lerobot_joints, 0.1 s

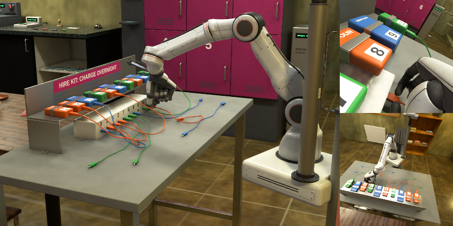R joints -21 30 84 -61 72 92, 735 129 844, 17 11 -98, 38 -93 -3, 7, tips 23 47 154, 26 86 157, 9 65 89, -15 61 80, -31 60 72. Torso joints 360. Base. Camera -797 1453 1401, 70 -66 -28, -68 -73 0
{"j1.pos": -21.1, "j2.pos": 30.2, "j3.pos": 84.3, "j4.pos": -60.6, "j5.pos": 71.6, "j6.pos": 92.2, "grip.pos": 5, "thumb_x.pos": 23.0, "thumb_y.pos": 47.3, "thumb_z.pos": 153.7, "index_x.pos": 25.8, "index_y.pos": 86.2, "index_z.pos": 157.3, "middle_x.pos": 9.4, "middle_y.pos": 64.5, "middle_z.pos": 88.6, "ring_x.pos": -14.7, "ring_y.pos": 60.8, "ring_z.pos": 79.7, "little_x.pos": -31.4, "little_y.pos": 59.6, "little_z.pos": 72.1, "t1.pos": 359.9, "forward.pos": 0.0, "left.pos": 0.0, "turn_left.pos": 0.0}

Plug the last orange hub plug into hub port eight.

{"j1.pos": -19.9, "j2.pos": 27.9, "j3.pos": 87.3, "j4.pos": -56.9, "j5.pos": 68.9, "j6.pos": 89.9, "grip.pos": 8, "thumb_x.pos": 23.1, "thumb_y.pos": 43.0, "thumb_z.pos": 154.6, "index_x.pos": 24.8, "index_y.pos": 87.9, "index_z.pos": 157.7, "middle_x.pos": 9.4, "middle_y.pos": 64.5, "middle_z.pos": 88.6, "ring_x.pos": -15.1, "ring_y.pos": 61.3, "ring_z.pos": 79.5, "little_x.pos": -30.8, "little_y.pos": 59.6, "little_z.pos": 72.1, "t1.pos": 359.8, "forward.pos": -0.1, "left.pos": -0.1, "turn_left.pos": 0.0}
